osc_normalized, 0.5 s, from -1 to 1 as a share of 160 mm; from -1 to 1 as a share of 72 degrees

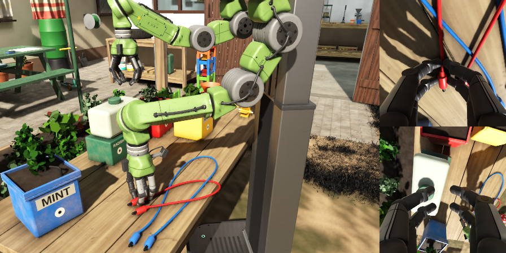R 438 -89 283, 0 0 -100, -96 28 0, 26, tips 18 -21 147, 18 21 146, -18 21 146, -18 -21 146. L 376 258 17, -1 0 -100, -46 89 0, 1, tips 18 8 148, 18 -9 148, -18 -14 146, -18 15 146. Base. Camera 292 992 542, -7 -92 -38, -100 8 -1

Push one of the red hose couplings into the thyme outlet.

[0.161, -0.073, -0.029, 0.006, -0.003, -0.353, 0.58, 0.000, 0.000, 0.000, 0.000, 0.000, 0.000, 0.000, 0.000, 0.000, 0.000, 0.000, 0.000, 0.042, -0.168, 0.252, 0.000, -0.001, -0.103, 1.00, 0.001, -0.062, -0.059, 0.000, 0.084, -0.083, 0.000, 0.085, -0.073, 0.000, -0.090, -0.073, 0.000, 0.000, 0.000]
